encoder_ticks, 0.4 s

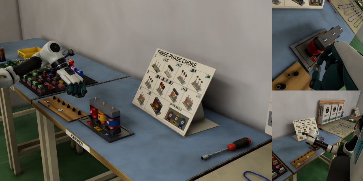R joints 8 22 90 -16 -95 84, 400 -469 95, 0 0 -100, 3 -100 0, 8, tips 18 30 107, 18 62 108, 6 45 63, -10 43 55, -22 42 51. Torso joints 447. Base. Camera -654 -1461 663, 78 51 -35, 54 -84 -1
2138,2293,3076,1866,962,2998,8,18,30,107,18,62,108,6,45,63,-10,43,55,-22,42,51,447,0,0,2048

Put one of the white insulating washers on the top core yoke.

2098,2483,3108,2076,1061,2891,0,18,34,104,19,55,105,6,45,63,-10,44,55,-22,42,51,447,0,0,2048
